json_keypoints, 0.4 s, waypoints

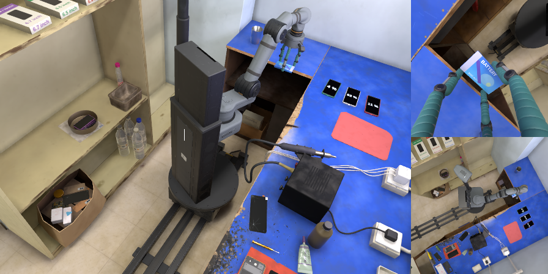R 589 63 819, 1 1 -100, -91 -42 -1, 81. Base. Camera -734 -812 1835, 44 50 -74, 80 -60 7
{"arm": {"points": [588.3, 62.1, 938.5, 634.9, 84.2, 819.0, 543.1, 42.3, 818.1]}, "base": [0.0, 0.0, 0.000]}

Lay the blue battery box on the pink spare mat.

{"arm": {"points": [587.8, 62.6, 938.9, 630.5, 82.6, 819.4, 546.7, 44.3, 818.5]}, "base": [96.7, 41.8, -0.228]}
